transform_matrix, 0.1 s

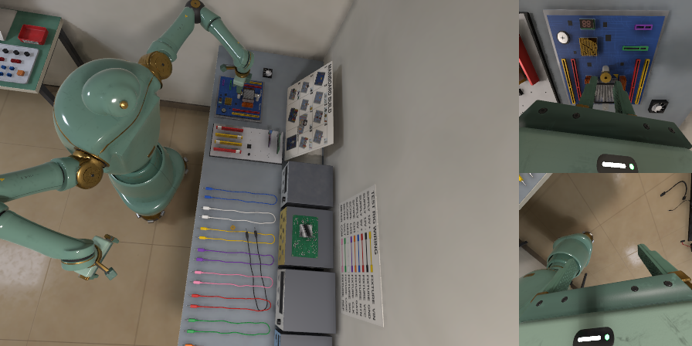R 300 -458 276, 0 0 -100, 0 -100 0, 110. L 385 460 108, 0 0 -100, -12 99 0, 30. Base. Camera 647 -355 1371, 0 34 -94, 91 40 14
right matrix: 1.000 -0.001 -0.002 0.300 -0.001 -1.000 0.000 -0.458 -0.002 0.000 -1.000 0.276; gripper: 0.110
left matrix: -0.993 -0.120 0.003 0.385 -0.120 0.993 0.004 0.460 -0.004 0.003 -1.000 0.108; gripper: 0.030
base: 0.000 0.000 0.000

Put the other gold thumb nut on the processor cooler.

right matrix: 1.000 -0.001 -0.002 0.300 -0.001 -1.000 0.000 -0.457 -0.002 0.000 -1.000 0.276
left matrix: -0.993 -0.120 0.003 0.385 -0.120 0.993 0.004 0.460 -0.003 0.003 -1.000 0.108
base: 0.002 -0.005 0.000
